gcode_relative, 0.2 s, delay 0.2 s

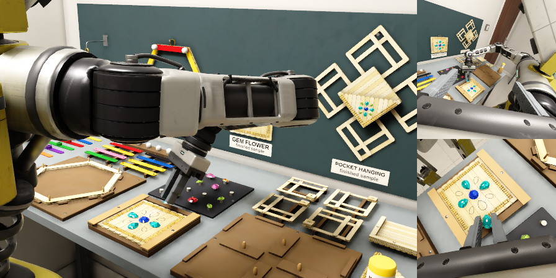R 387 -101 852, -39 33 -86, 65 76 0, 19. L 208 249 1233, 30 -93 -22, -94 -33 12, 110. Base. Camera -388 -503 1288, 88 35 -32, 37 -93 2

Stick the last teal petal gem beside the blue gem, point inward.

T1 G91 G1 X-10.7 Y7.0 Z-1.6 A0.2 B0.0 C9.0 S12.8
